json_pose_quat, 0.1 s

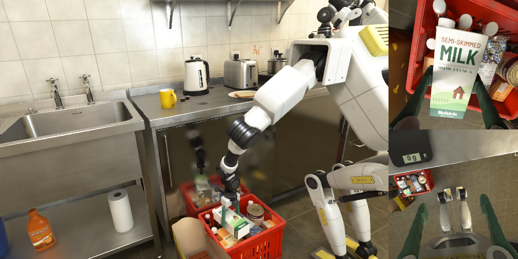R 356 -43 1055, -1 0 -100, 0 -100 0, 124. L 291 581 308, 0 1 -100, 20 -98 -1, 87. Camera -542 1084 1207, 87 -35 -35, -39 -92 -7
{"right": {"position": [0.356, -0.043, 1.055], "rotation": [0.000, -1.000, 0.000, 0.005], "gripper": 0.124}, "left": {"position": [0.291, 0.581, 0.308], "rotation": [0.005, -0.995, -0.098, -0.002], "gripper": 0.087}}

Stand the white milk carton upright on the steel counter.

{"right": {"position": [0.356, -0.044, 1.055], "rotation": [0.001, -1.000, 0.000, 0.005]}, "left": {"position": [0.288, 0.581, 0.354], "rotation": [0.002, -0.995, -0.098, 0.000], "gripper": 0.078}}
